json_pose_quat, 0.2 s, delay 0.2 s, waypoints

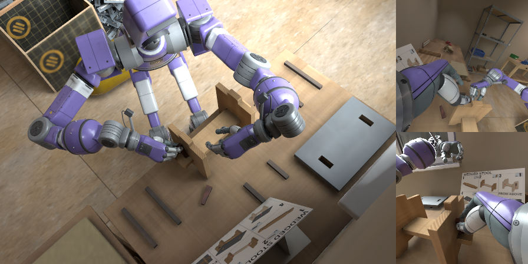R 486 -34 155, -7 70 -71, 90 36 26, 0, tips 15 36 124, 16 57 125, 7 45 63, -10 43 56. L 583 74 324, -64 -47 -61, -56 83 -5, 19, tips 15 -23 125, 15 -70 126, 6 -43 74, -10 -40 66. Base. Camera 1070 -21 1332, -46 5 -89, 33 94 -12
{"right": {"position": [0.486, -0.034, 0.155], "rotation": [0.226, -0.479, -0.792, -0.303], "gripper": 0.000, "thumb": [0.015, 0.036, 0.124], "index": [0.016, 0.057, 0.125], "middle": [0.007, 0.045, 0.063], "ring": [-0.010, 0.043, 0.056]}, "left": {"position": [0.583, 0.074, 0.324], "rotation": [0.416, 0.254, -0.860, 0.150], "gripper": 0.019, "thumb": [0.015, -0.023, 0.125], "index": [0.015, -0.070, 0.126], "middle": [0.006, -0.043, 0.074], "ring": [-0.010, -0.040, 0.066]}, "base": [0.000, 0.000, 0.000]}

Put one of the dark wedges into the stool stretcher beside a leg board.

{"right": {"position": [0.493, -0.032, 0.154], "rotation": [0.258, -0.501, -0.786, -0.255], "thumb": [0.018, 0.058, 0.115], "index": [0.020, 0.036, 0.116], "middle": [0.007, 0.045, 0.064], "ring": [-0.010, 0.042, 0.056]}, "left": {"position": [0.583, 0.073, 0.324], "index": [0.015, -0.070, 0.125], "ring": [-0.010, -0.041, 0.065]}}
